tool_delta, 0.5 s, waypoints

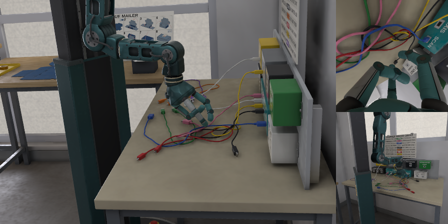R 78 493 1292, 58 76 -28, 68 -65 -34, 37, tips 0 30 107, 22 13 152, -22 13 152. Base. Camera 554, -2 33 94, 100 7 0

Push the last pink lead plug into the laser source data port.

R523492490500546445500t500500500i501500500m500500499 B500500500
